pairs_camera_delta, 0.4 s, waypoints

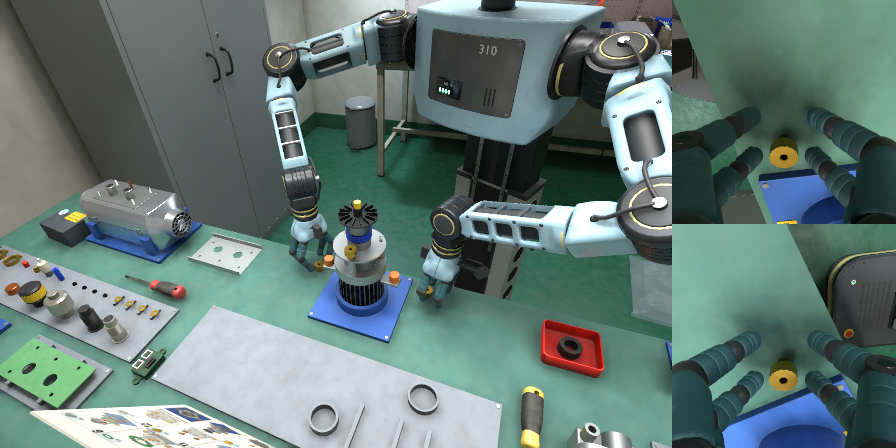R -54 89 980, 12 82 56, 81 -41 42, 35, tips 19 -25 131, 19 26 131, -19 26 131, -19 -25 131. L 225 153 865, 1 76 65, -57 54 -62, 34, tips 18 25 131, 19 -25 131, -19 -26 131, -19 26 132. Base. Camera 693, -8 -79 -61

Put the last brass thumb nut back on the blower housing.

R: position x=+1 y=+4 z=+3 rotation rx=-0.2 ry=-0.1 rz=+0.1 grip=+1 thumb thumb_x=+0 thumb_y=+0 thumb_z=+0 index index_x=+0 index_y=+0 index_z=+0 middle middle_x=+0 middle_y=+0 middle_z=+0 ring ring_x=+0 ring_y=+0 ring_z=+0 | L: position x=+0 y=+3 z=+4 rotation rx=-0.2 ry=-0.2 rz=+0.2 grip=+1 thumb thumb_x=+0 thumb_y=+0 thumb_z=+0 index index_x=+0 index_y=+0 index_z=+0 middle middle_x=+0 middle_y=-1 middle_z=+0 | base forward=+0 left=+0 turn_left=+0.0
